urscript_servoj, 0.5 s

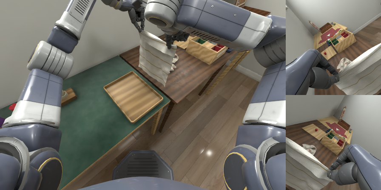R joints 22 110 -75 94 59 -114 102, 532 -117 313, 26 -6 -96, 73 -64 24, 0, tips 15 38 125, 17 51 125, 6 45 63, -10 43 56, -22 42 51. L joints 10 96 -53 36 95 -75 -29, 673 9 313, 3 -27 -96, -55 80 -24, 0, tips 15 -40 125, 17 -52 126, 6 -45 63, -10 -43 56, -22 -42 51. Torso joints 465. Base. Head 0 55. Camera 106 -1 556, 57 0 -82, 0 -100 0
servoj([0.3828, 1.9257, -1.3033, 1.6404, 1.0249, -1.9962, 1.7758]) # right
rq_move(255) # right
set_thumb([0.015, 0.038, 0.125]) # right
set_index([0.017, 0.051, 0.125]) # right
set_middle([0.006, 0.045, 0.063]) # right
set_ring([-0.010, 0.043, 0.056]) # right
set_little([-0.022, 0.042, 0.051]) # right
servoj([0.1743, 1.6783, -0.9290, 0.6262, 1.6526, -1.3109, -0.5114]) # left
rq_move(255) # left
set_thumb([0.015, -0.040, 0.125]) # left
set_index([0.017, -0.052, 0.126]) # left
set_middle([0.006, -0.045, 0.063]) # left
set_ring([-0.010, -0.043, 0.056]) # left
set_little([-0.022, -0.042, 0.051]) # left
set_torso([0.465])
set_base([0.000, 0.000, 0.0000])
set_head([0.0001, 0.9592])

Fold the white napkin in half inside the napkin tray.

servoj([0.2853, 1.9170, -1.4952, 1.7515, 1.1424, -1.9590, 2.0824]) # right
set_thumb([0.017, 0.060, 0.116]) # right
set_index([0.021, 0.029, 0.116]) # right
set_little([-0.021, 0.042, 0.051]) # right
servoj([0.3406, 1.4962, -0.9663, 0.9062, 1.6279, -1.3046, -0.4972]) # left
set_thumb([0.017, -0.063, 0.115]) # left
set_index([0.020, -0.029, 0.115]) # left
set_middle([0.006, -0.044, 0.064]) # left
set_little([-0.021, -0.041, 0.051]) # left
set_base([0.000, 0.000, -0.0001])
